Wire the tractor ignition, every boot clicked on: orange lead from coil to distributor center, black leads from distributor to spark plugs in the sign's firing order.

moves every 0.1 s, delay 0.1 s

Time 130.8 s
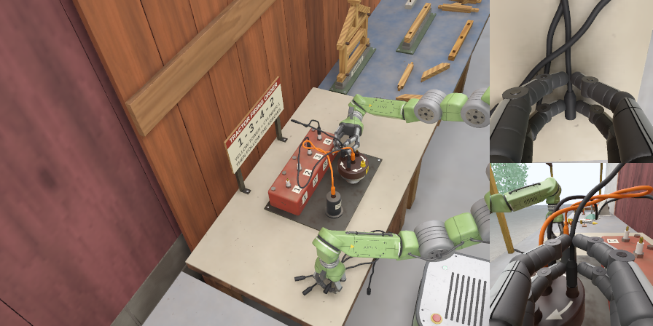C546 R541816554460497408408502540000t519493649i518509649m482514646r482486647e622789565 L513853434500600501580500440001t519506647i518489647m482486646r482512646e589801434

Rt500533478i500455466m500461474r500540473
Ri500456467
Rm500462475r500539474
hold
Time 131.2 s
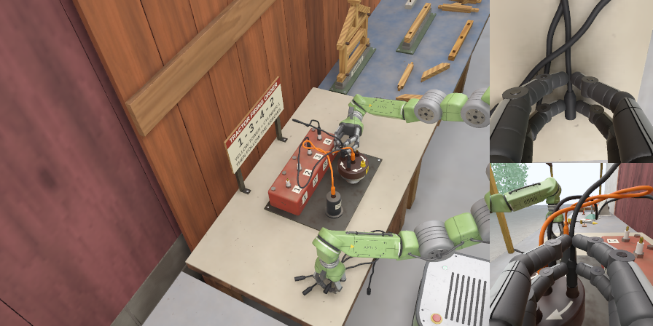C546 R541816554460497408408502540000t519494648i518509649m482512646r482489646e622789565 L513853434500600501580500440001t519506647i518489647m482486646r482512646e589801434

hold
hold
hold
hold
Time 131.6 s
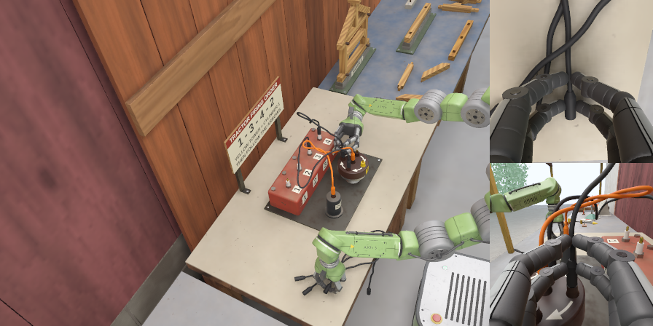C546 R541816554460497409408502540000t519494648i518509649m482512646r482489646e622789565 L513853434500600501580500440001t519506647i518489647m482486646r482512646e589801434

R501498499
R501497499
hold
hold
